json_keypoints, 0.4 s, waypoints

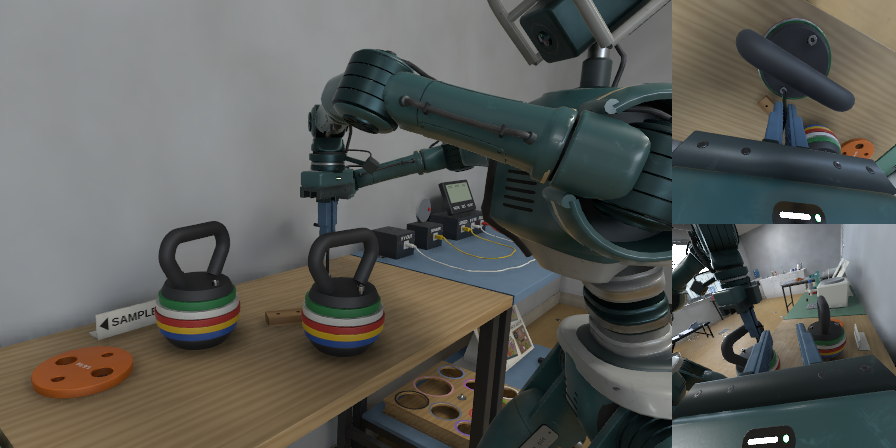R 476 -326 264, 25 97 -1, 97 -25 0, 34. L 422 -154 209, -2 1 -100, 45 90 0, 6. Base. Camera 304 751 412, 11 -97 -20, -99 -12 3
{"right": {"points": [446.4, -442.3, 265.3, 450.2, -319.4, 264.0, 502.5, -332.8, 264.2]}, "left": {"points": [424.2, -156.0, 328.7, 427.3, -143.0, 208.8, 415.9, -166.0, 208.8]}, "base": [0.0, 0.0, 0.000]}

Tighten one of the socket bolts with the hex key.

{"right": {"points": [447.5, -442.6, 265.4, 450.1, -319.7, 264.0, 502.6, -332.6, 264.1]}, "left": {"points": [423.8, -154.1, 328.5, 416.1, -144.3, 208.7, 426.0, -161.7, 208.3]}}
